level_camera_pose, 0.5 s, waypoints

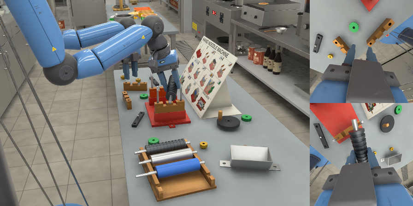R 46 416 1032, 28 96 9, 95 -26 -17, 36. L -127 485 1347, 0 100 0, -73 0 -68, 36. Base. Camera 600, -2 42 91, 100 4 0
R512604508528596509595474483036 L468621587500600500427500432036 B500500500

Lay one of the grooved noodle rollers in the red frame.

R508610541529596505595470512000
